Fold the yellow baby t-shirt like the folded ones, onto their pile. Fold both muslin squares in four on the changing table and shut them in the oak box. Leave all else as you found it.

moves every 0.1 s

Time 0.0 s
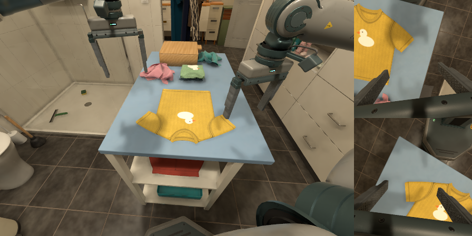C545 R554581336500600500405500470128e634528316 L449563372500600500405500470128e397509305 E483545

R499499499 L499499498
R499497499 L499498499
R499493499e499495501 L499493499e502496502
R500487498e499488501 L500487499e502490502
R500480498e500481501 L500480498e501482501
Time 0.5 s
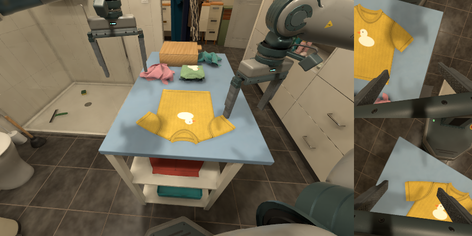C545 R554580336500600500405500470128e634527316 L449563372500600500405500470128e398509305 E483545

R499475498e499476501 L500475498e502477501
R499469499e498473501 L499469498e503474501
R499468499e498472501 L499468499e503474501
R499468499e499473501 L499468498e503474501
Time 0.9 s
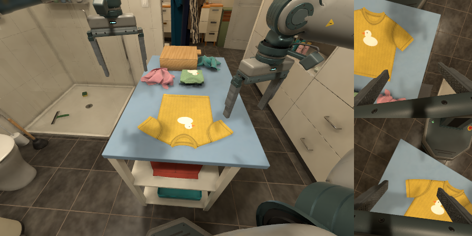C545 R554579336500600500405500470128e634527316 L449562372500600500405500470128e398509305 E483545

R500472498e499475501 L499472498e502475502
R500472499e499474501 L500472498e502474501
R500473499e499474501 L500474499e502475502
R499472499e499473501 L499473499e502475502
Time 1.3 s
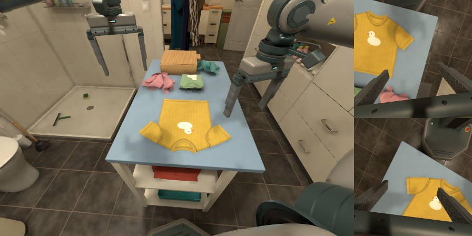C545 R554579336500600500405500470128e634526316 L449562372500600500405500470128e398507305 E483545

R499472498e499473502 L499472499e502475502
R499472498e499473501 L499471498e501474502
R499472498e499472501 L499471498e501474502
R499471499e499472501 L499471498e502473501
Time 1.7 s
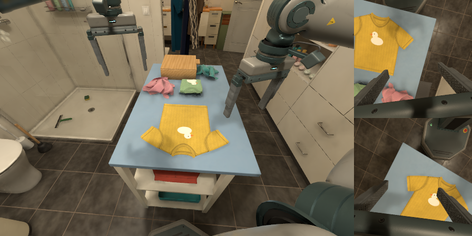C545 R554579336500600500405500470128e634527316 L449562372500600500405500470128e398509305 E483545

R499473499e499474501 L499473498e502475502
R499472499e499474501 L499473499e502475501
R500473498e499475501 L500474498e502476502
R500473498e499474501 L499474499e502476502
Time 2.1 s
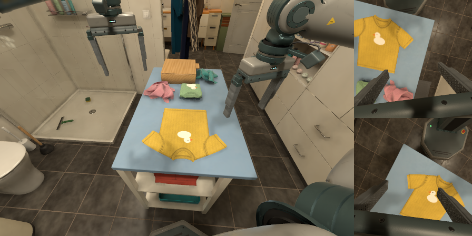C545 R554579336500600500405500470128e634527316 L449562372500600500405500470128e398509305 E483545

R500473498e499474501 L500473498e502476502
R499474499e499474501 L499474498e501476502
R499477499e499475502 L499476498e501477502
R499482499e500479502 L499482498e500481502
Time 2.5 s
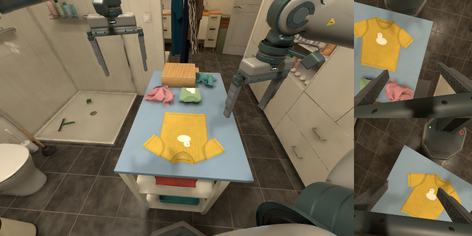C545 R554580336500600500405500470128e634527316 L449562372500600500405500470128e398509305 E483545

R499489498 L499489499
R499494498
hold
hold
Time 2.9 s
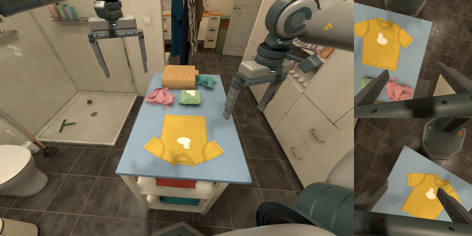C545 R554581336500600500405500470128e635528316 L449564372500600500405500470128e397510305 E483545

hold
hold
B500500499
B500501490
B501502474
